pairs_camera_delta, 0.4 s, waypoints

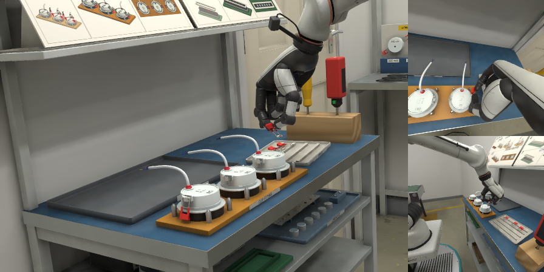R 158 -11 1235, -5 100 -8, -45 5 89, 3, tips 24 48 154, 26 81 157, 9 64 89, -14 61 80, -32 59 72. Base. Camera 372, -9 -97 -22

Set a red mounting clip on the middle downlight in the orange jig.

position x=-46 y=+18 z=-64 rotation rx=-3.9 ry=-15.3 rz=+14.3 grip=-3 thumb thumb_x=+1 thumb_y=+7 thumb_z=-3 index index_x=+1 index_y=-7 index_z=-4 middle middle_x=+0 middle_y=+0 middle_z=+0 ring ring_x=+0 ring_y=+0 ring_z=+0 little little_x=+0 little_y=+0 little_z=+0 | base forward=+0 left=+0 turn_left=+0.0
